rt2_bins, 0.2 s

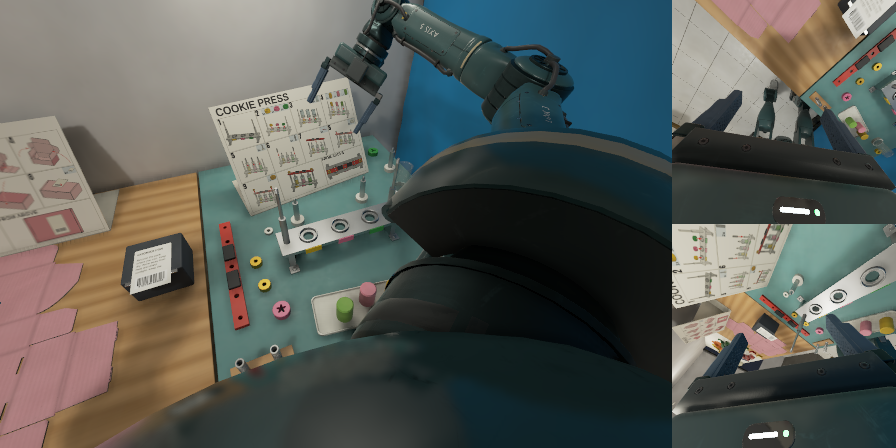R 450 -534 294, 28 47 -84, -85 -29 -45, 110. L 405 99 347, 0 0 -100, 0 -100 0, 110. Base. Head -52 47. Camera 78 -63 571, 42 -54 -73, -79 -62 0

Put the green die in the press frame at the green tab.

0 142 128 113 118 145 129 0 128 128 128 128 128 128 0 128 128 128 128 128
